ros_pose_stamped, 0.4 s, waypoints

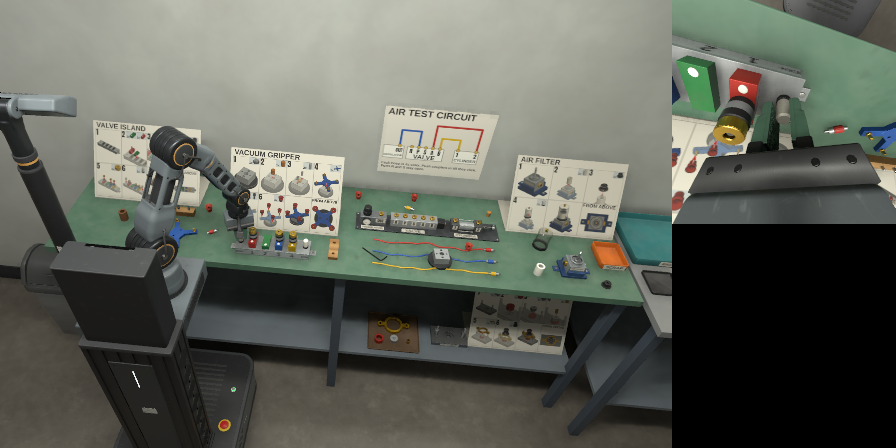R 325 -191 65, -1 0 -100, -44 90 1, 17. Base. Camera -922 -566 1323, 73 2 -68, 8 -100 5
pose: {position: {x: 0.3245, y: -0.1912, z: 0.0650}, orientation: {x: 0.224, y: -0.975, z: -0.002, w: 0.002}}
gripper: {position: 0.0168}
base: {forward: 0.0000, left: 0.0000, turn_left: 0.000}

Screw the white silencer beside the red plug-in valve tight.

pose: {position: {x: 0.3245, y: -0.1913, z: 0.0650}, orientation: {x: 0.221, y: -0.975, z: -0.002, w: 0.002}}
gripper: {position: 0.0321}
